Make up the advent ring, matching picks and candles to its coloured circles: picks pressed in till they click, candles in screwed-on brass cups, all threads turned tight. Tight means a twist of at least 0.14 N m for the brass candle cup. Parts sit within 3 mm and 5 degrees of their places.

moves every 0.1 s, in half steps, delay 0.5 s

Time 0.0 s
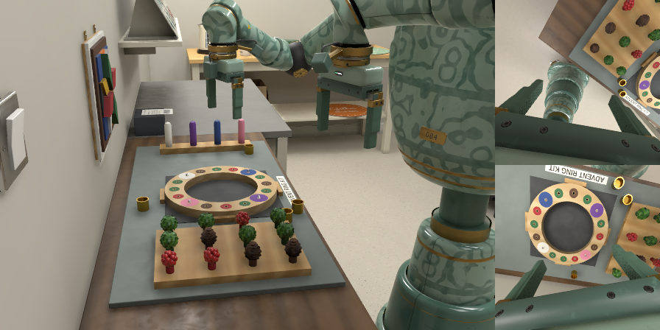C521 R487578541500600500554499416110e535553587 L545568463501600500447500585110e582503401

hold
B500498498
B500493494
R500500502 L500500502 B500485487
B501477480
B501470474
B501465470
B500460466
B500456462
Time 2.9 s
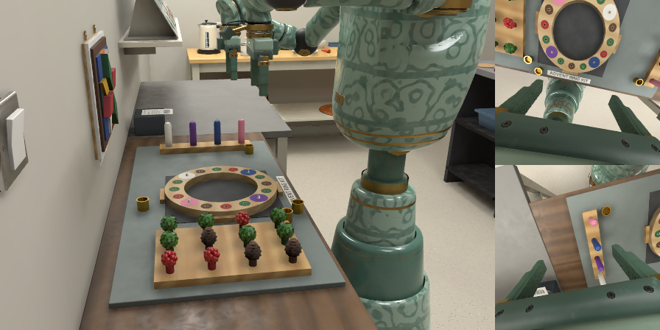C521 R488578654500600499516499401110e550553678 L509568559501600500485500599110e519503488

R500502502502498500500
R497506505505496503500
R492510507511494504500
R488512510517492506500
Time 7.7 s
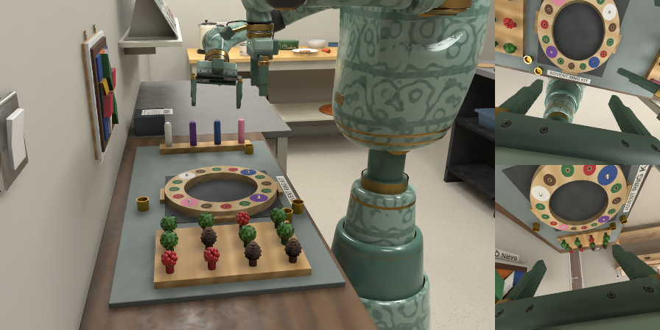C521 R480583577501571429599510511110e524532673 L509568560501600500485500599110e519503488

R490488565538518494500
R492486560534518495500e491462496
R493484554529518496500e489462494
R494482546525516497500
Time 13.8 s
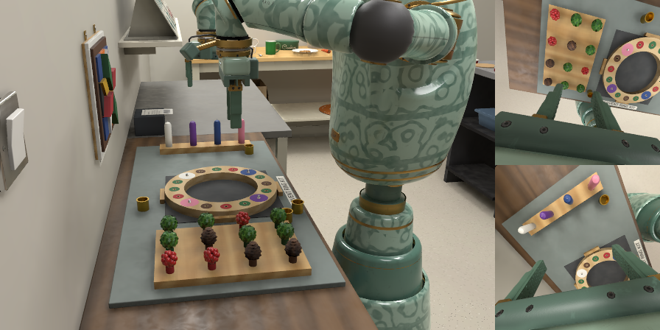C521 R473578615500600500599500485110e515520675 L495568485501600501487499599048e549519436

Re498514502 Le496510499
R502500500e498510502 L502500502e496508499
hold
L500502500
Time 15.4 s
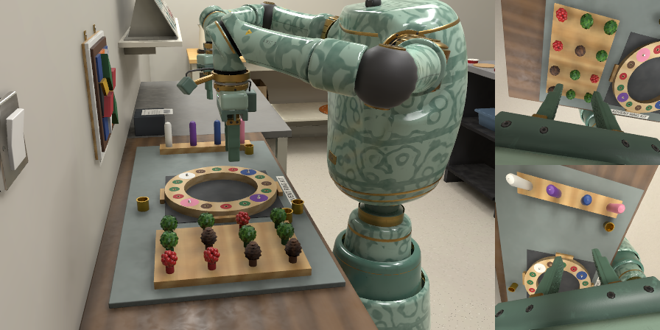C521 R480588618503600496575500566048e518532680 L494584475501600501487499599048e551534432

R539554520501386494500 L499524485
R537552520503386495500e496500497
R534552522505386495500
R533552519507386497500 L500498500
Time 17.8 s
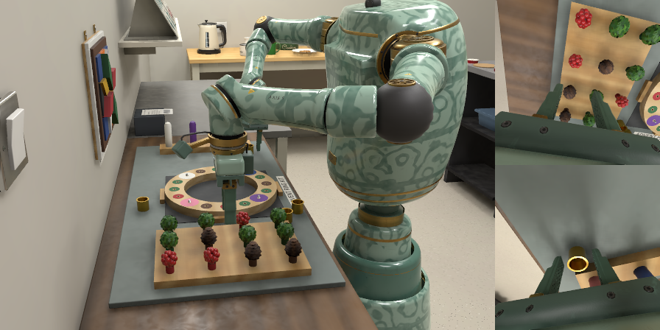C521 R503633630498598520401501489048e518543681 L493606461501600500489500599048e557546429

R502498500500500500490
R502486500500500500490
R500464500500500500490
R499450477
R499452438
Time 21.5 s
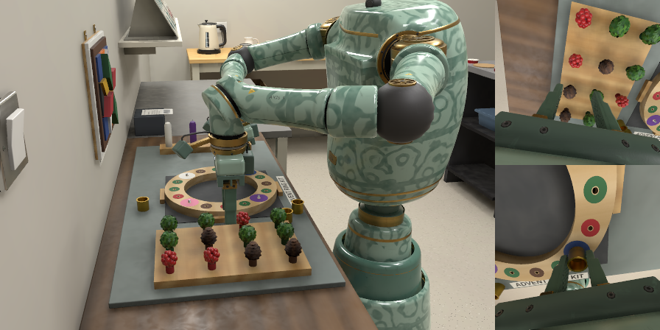C521 R503627574520598502488500599029e496563644 L493606461501600500489500599048e557546429

hold
hold
hold
R502498500500492500500
R502496500500452502500
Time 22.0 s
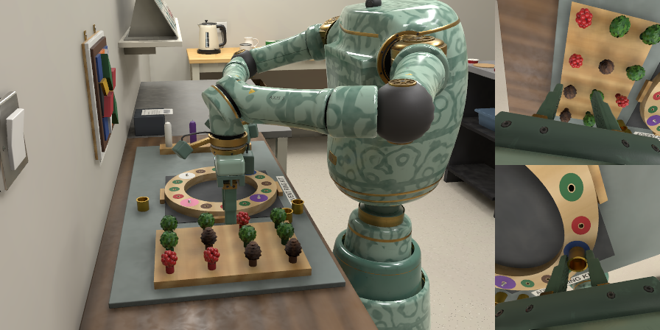C521 R503627574520598498508500600029e499567647 L493606461501600500489500599048e557546429

R500494498499410504500
R500496498499390506500
R500498500497386505500
R500498500495384505500
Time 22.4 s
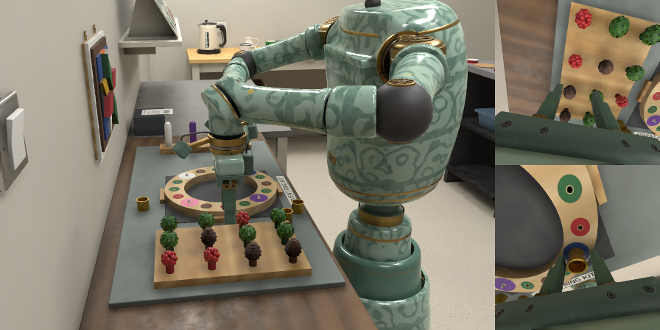C521 R502627574520598498509500600040e499567648 L492606461501600500489500599048e557546429

R500498500495386503500
R500498500495386503500
R500500500496384501500
R500500500494384501500
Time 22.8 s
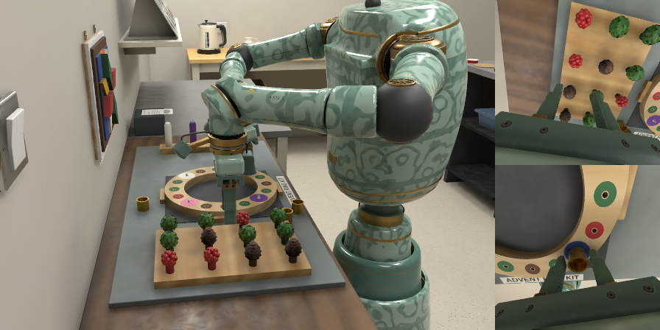C521 R503627574516598508455500589040e495560642 L492606461501600500489500599048e557546429

R500498500494386499500
R500498500495386497500
R500498498496386497500
R500500498497386495500
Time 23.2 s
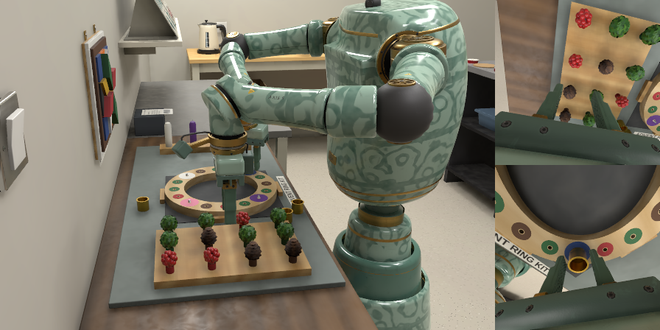C521 R502627574503599513403500524040e492551636 L492606461501600500489500599048e557546429

R500500500497386495500
R502498500499386496500
R502498500499384496500
R500500498501384494500
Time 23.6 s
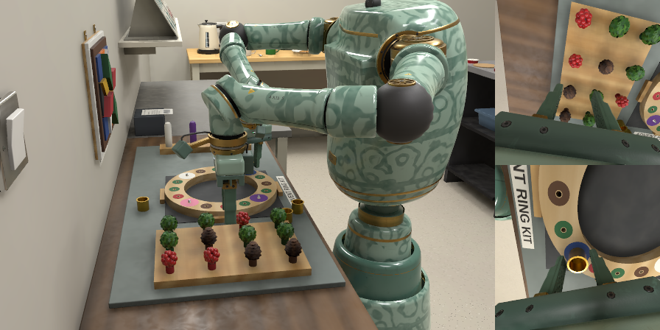C521 R502627574495600508419500441040e491543635 L493606461501600500489500599048e557546429

R500500500503386495500
R502498500503386496500
R502498500503392496500
R500498500502432498500
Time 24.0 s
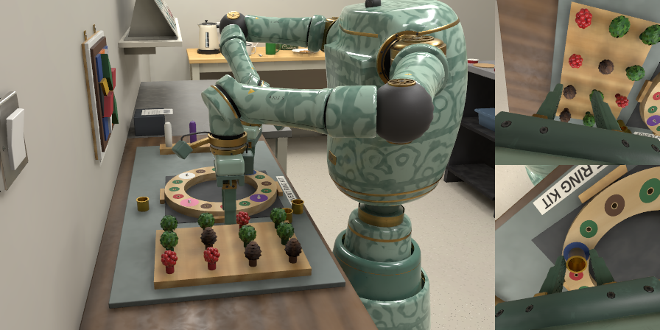C521 R502627574494600501492500400040e491536636 L492606461501600500489500599048e557546429

R500498500502476500500
hold
hold
R500500500500500500460
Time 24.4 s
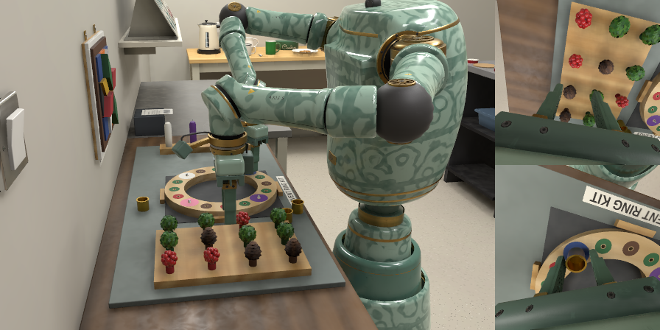C521 R502627574499600499570500429040e492529633 L492606461501600500489500599048e557546429

hold
hold
hold
R502500500500508500500
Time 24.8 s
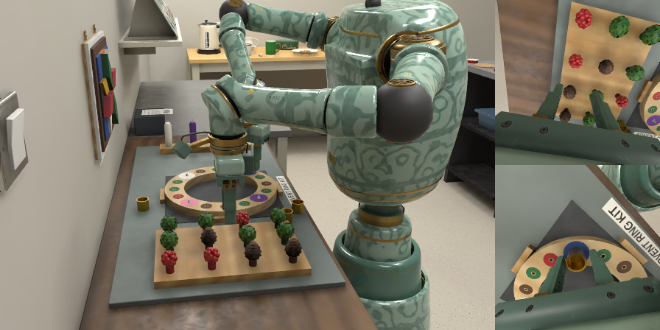C521 R502627574500600500588500453040e492527630 L492606461501600500489500599048e557546429

R500500502500548500500
R500498502500590500500
R499498504500608500500
R500500502500610500500
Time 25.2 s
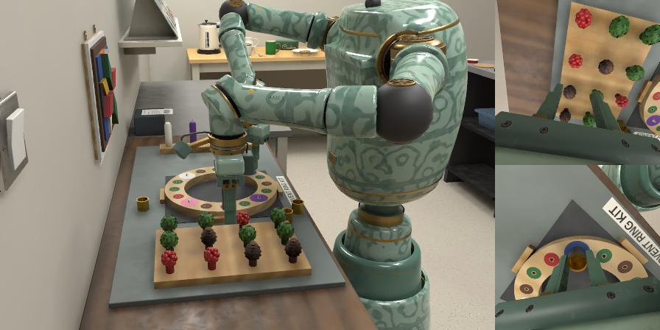C521 R502627574500600500588500453029e492527630 L492606461501600500489500599048e557546429

R500500502500610500500
R500500502500610500500
R500500502500610500500
R502500502500610500500
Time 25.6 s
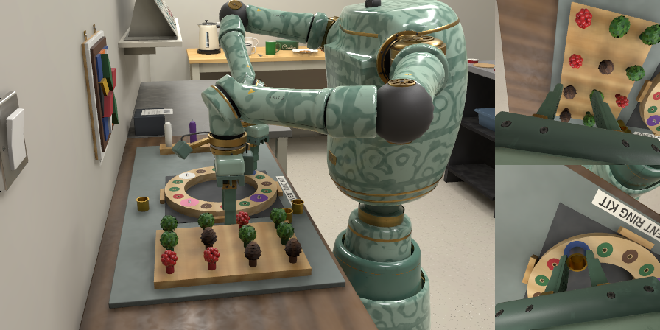C521 R502627574500600500567501426029e492529632 L493606461501600500489500599048e557546429

R502500502500610500500
R502500502498612500500
R502500502498612500500
R502500500500610500500
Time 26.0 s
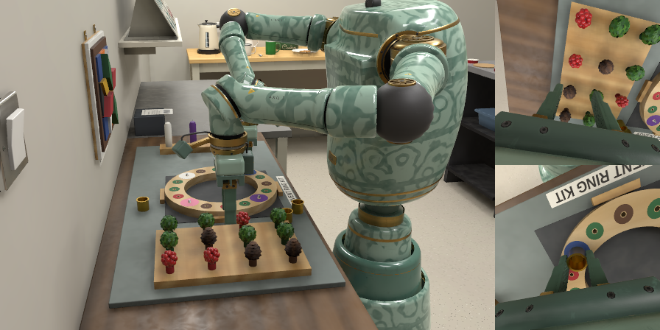C521 R502627575500600501492501400029e492535636 L493606461501600500489500599048e557546429

R502500500500610500500
R502500500500610500500
R502500500500610500500
R502500500500610500500
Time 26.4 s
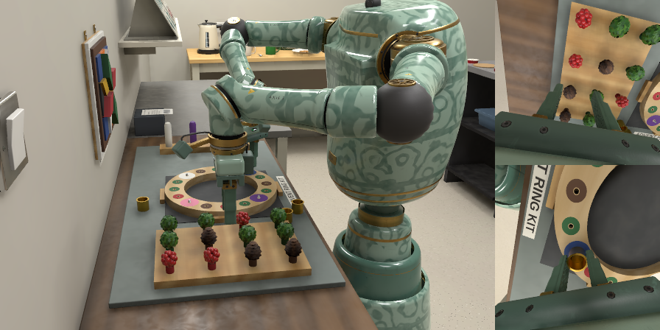C521 R502627575500600501421500439029e492542641 L493606461501600500489500599048e557546429

R502500500500610500500
R502500500500610500500
R502500498500610500500
R502500498500610500500
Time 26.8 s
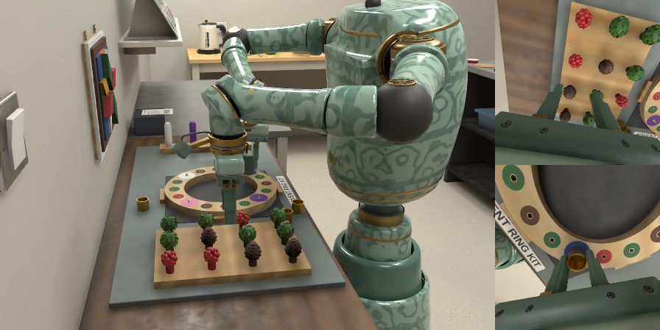C521 R502627575500600501401500517029e494550644 L493606461501600500489500599048e557546429

R500500498500610500500
R500500500500610500500
R500500500500610500500
R500500500500612500500
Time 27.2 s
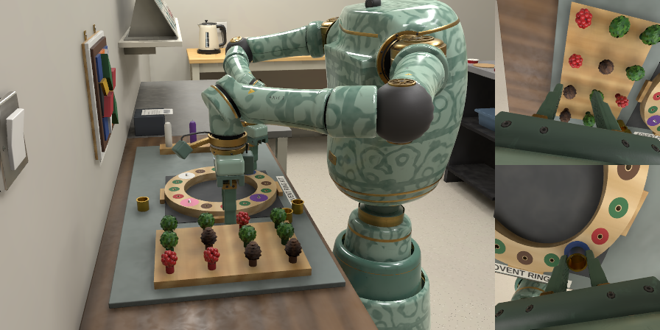C521 R502627575500600500445500584029e495558646 L493606461501600500489500599048e557546429

R500500500500612500500e508524500
R500500500500610500500e502510498
R500500500500610500500e504510499
R500500502500602500500
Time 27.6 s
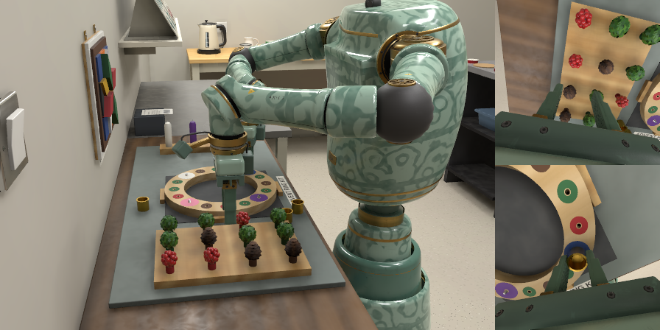C521 R502627574500600500524500597029e498566647 L493606461501600500489500599048e557546429

R502500502500564500500
R502500502500524500500
hold
hold
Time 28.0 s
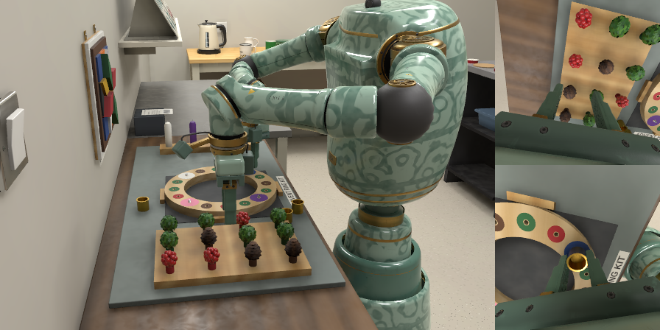C521 R502627574500600500588500547029e500571647 L493606461501600500489500599048e557547429

R502500502500498500511
hold
hold
hold
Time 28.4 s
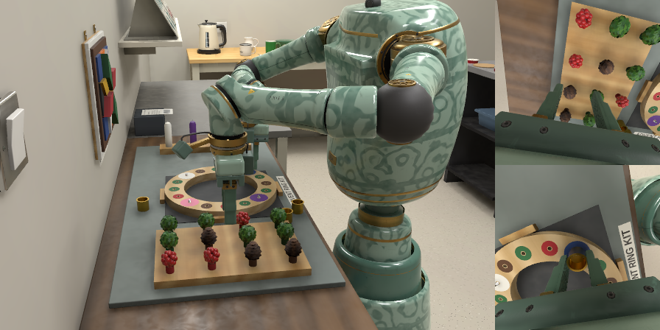C521 R502627574500600500600500499029e501574647 L493606461501600500489500599048e557546429

R502498498500492500500
R500498498500454500500
R500498500500414500500
R500500500500394500500
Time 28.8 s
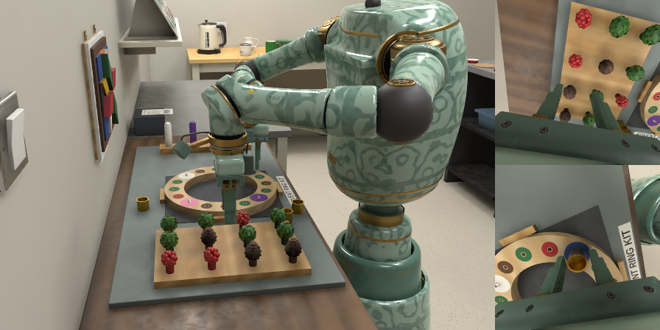C521 R502627574500600500600500499040e502574647 L492606461501600500489500599048e557546429

R502500500500390500500
R502498500500390500500
R502498500500390500500
R500498500500390500500
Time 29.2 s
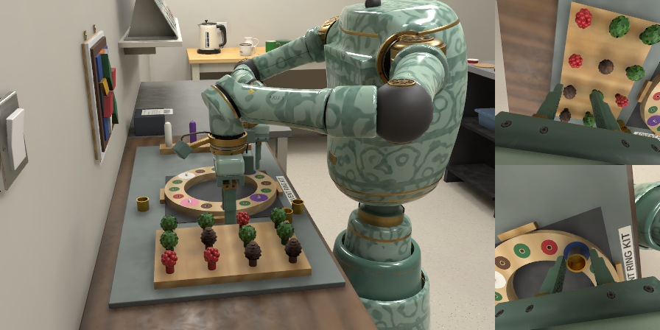C521 R502627574500600500599500514040e501573647 L493606461501600500489500599048e557546429

R500498500500390500500
R500498502500390500500
R502500502500390500500
R502500500500390500500
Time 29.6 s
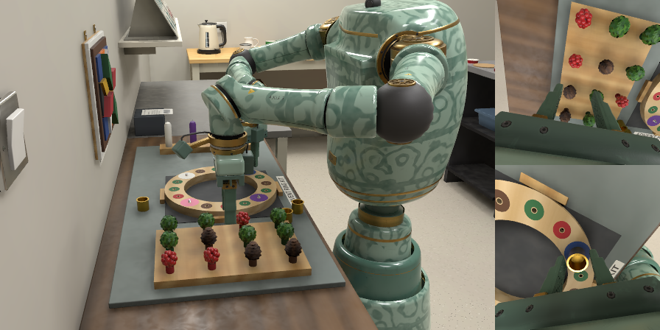C521 R502627574500600500559500581040e498565646 L493606461501600500489500599048e557546429

R500498500500390500500
R500498500498390500500
R500498500498390498500
R500500500500390500500
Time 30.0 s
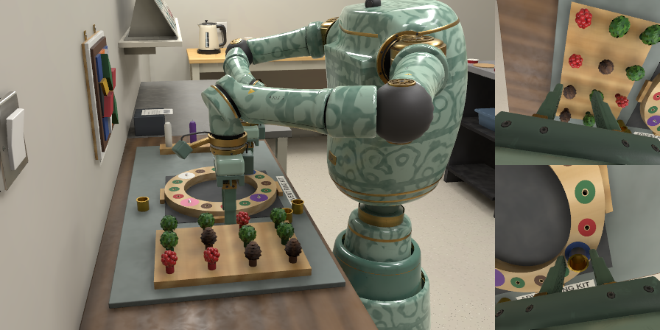C521 R502627574500600501480499598040e495557645 L493606461501600500489500599048e557546429

R500500500500390500500
R500498500500390500500
R500498498500390500500e494460478
R500498498500390500500
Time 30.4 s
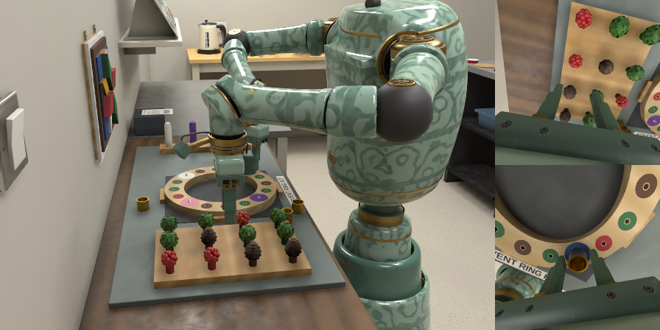C521 R502627575500600500414500552040e493550643 L493606461501600500489500599048e557546429

R500498500500390500500
R500498500500390500500
R502500500500390500500
R502500500500390500500
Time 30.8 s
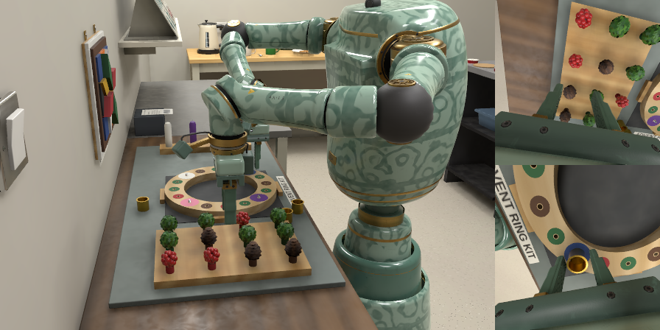C521 R502627575500600500404500472040e492543640 L493606461501600500489500599048e557546429

R500500498500390500500
R500498498500390500500
R502498500500390500500
R502498500500390500500
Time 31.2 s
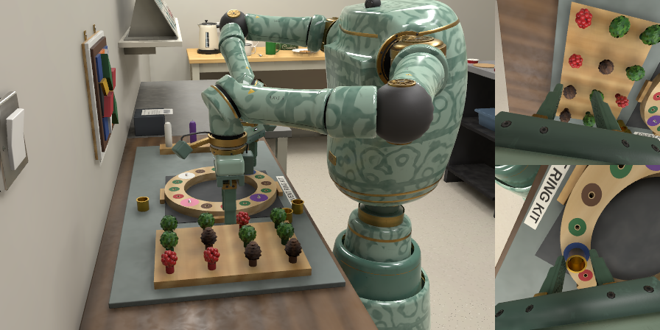C521 R502627575500600501455500410040e492535636 L493606461501600500489500599048e557547429

R500500500500396500500
R500500500500436500500
R502498500500478500500
R502500500500496500500
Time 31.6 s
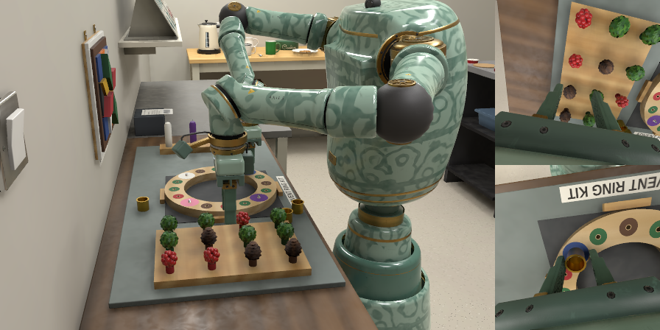C521 R502627574500600500535500407040e492529632 L493606461501600500489500599048e557547429

hold
hold
R502498500500500500460
hold
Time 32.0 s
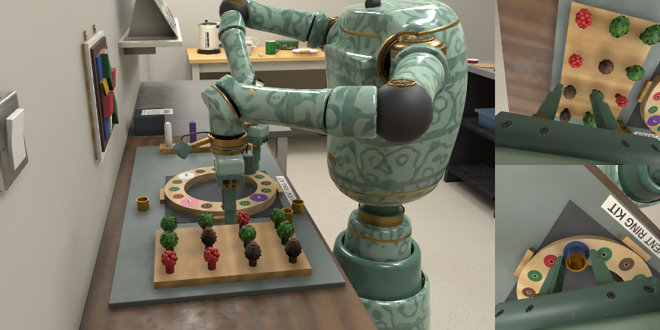C521 R502627574500600500587500450040e492524628 L493606461501600500489500599048e557547429

hold
hold
R500498502500508500500
R498500502500548500500
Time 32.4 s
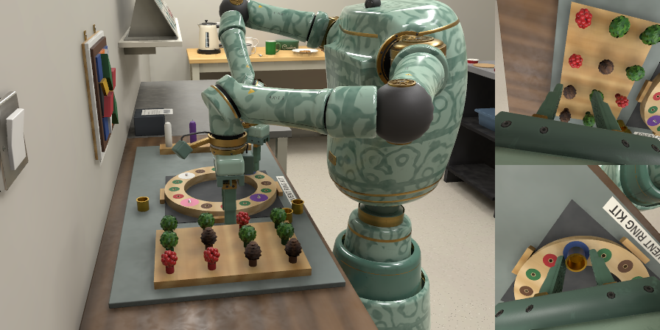C521 R502627574500600500588500452040e492524628 L493606461501600500489500599048e557547429

R495500503500590500500
R497500504500608500500
R497500504500610500500
R499500504500610500500
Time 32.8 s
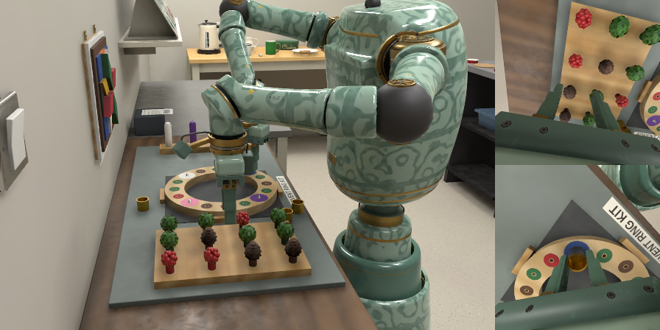C521 R502627574500600500587500451029e492524628 L492606461501600500489500599048e557547429

R500500502500610500500
R500500502500612500500
R500500502500612500500
R500502502500610500500
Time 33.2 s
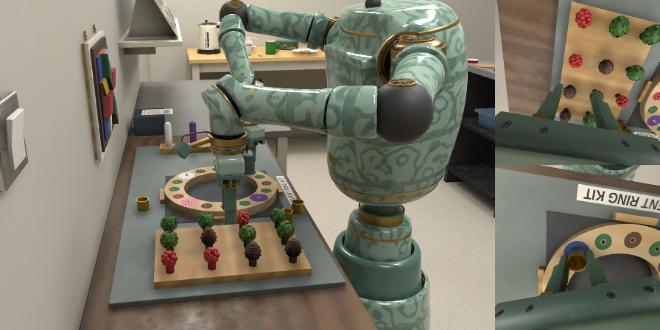C521 R501627575500600500541500409029e492528631 L493606461501600500489500599048e557547429

R502502502500610500500
R502502502500610500500
R502502502500610500500
R502502500500610500500
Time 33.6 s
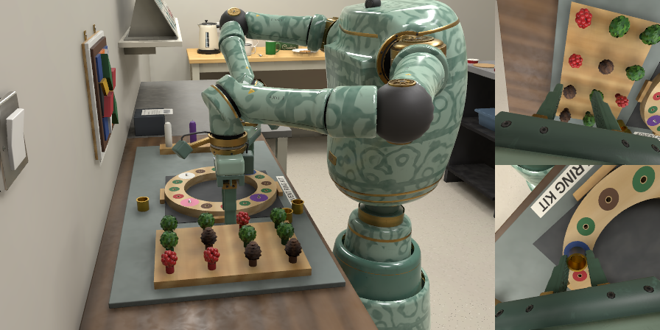C521 R501627575500600500460500408029e492534636 L493606461501600500489500599048e557547429

R500502500500610500500e504528511
R500502500498610500500
R500502500500612500500
R500502500500612500500
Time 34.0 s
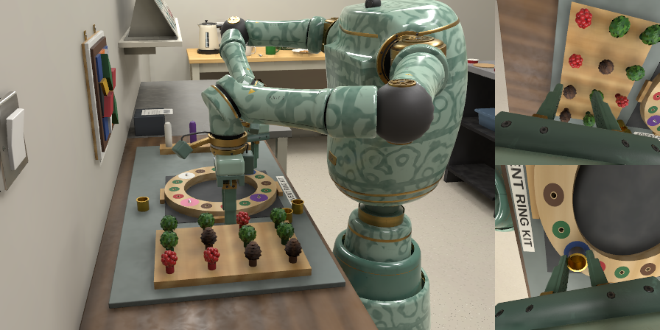C521 R502627575500600501406500467029e492541640 L493606461501600500489500599048e557547429

R500502500500610500500
R500502500500610500500
R500502500500610500500
R498502500500610500500
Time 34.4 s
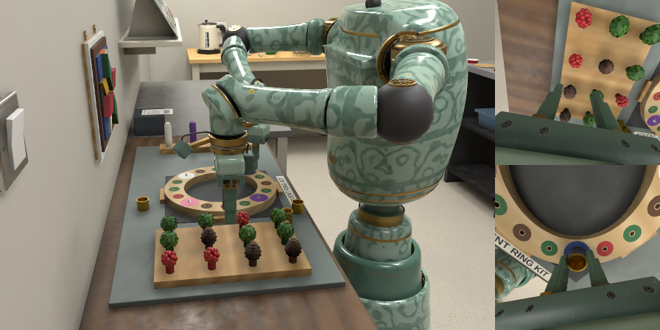C521 R502627575500600501412500547029e493548643 L493606461501600500489500599048e557547429

R498502500500612500500
R498502502500612500500
R498502502500610500500
R498502502500610500500
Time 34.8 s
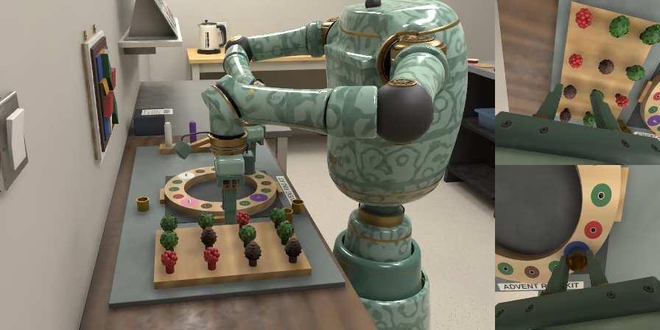C521 R502627575500600500475500597029e495556645 L493606461501600500489500599048e557547429

R498502502500610500500
R498502502500610500500
R497502504502604500500
R499502504502566500500
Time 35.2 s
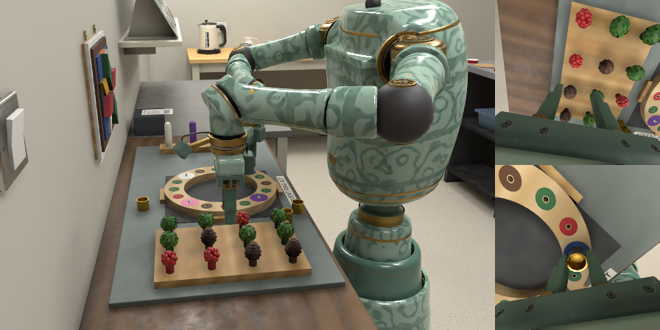C521 R502627574501600500554500584029e497564647 L493606461501600500489500599048e557547429

hold
hold
hold
R499502504500500500511
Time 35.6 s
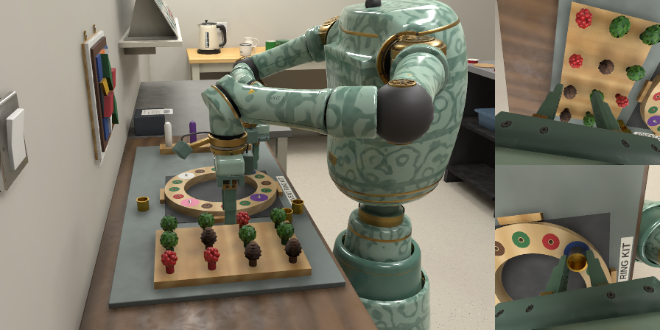C521 R502627574500600500598500518029e500572647 L493606461501600500489500599048e557547429

hold
hold
R502498498502498500500
R503498496502474500500
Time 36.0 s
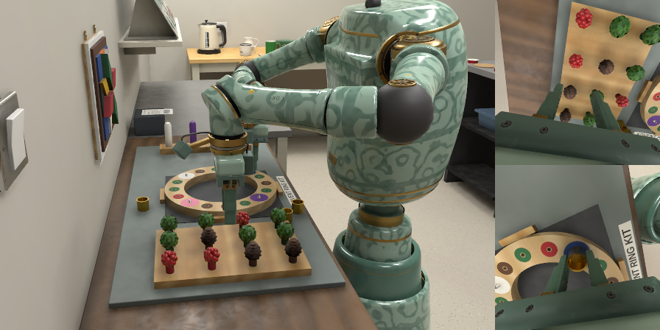C521 R502627574500600500600500498029e502575647 L493606461501600500489500599048e557547429

R503498496500432500500
R502498498498402500500
R502498498498390500500
R502498500500390500500
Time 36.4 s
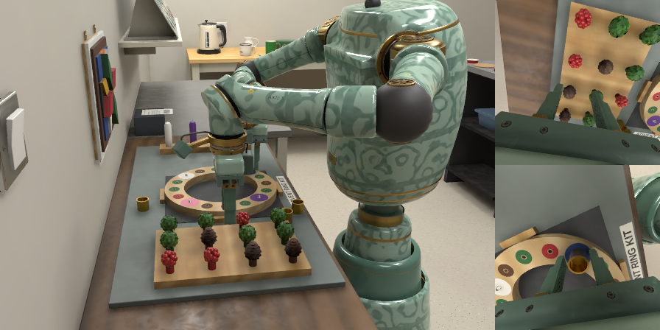C521 R502628575500600500600500498040e502575648 L492606461501600500489500599048e557547429

R502498500500390500500e482456496
R502498500500390500500
R502498502500390500500
R502498502500390500500
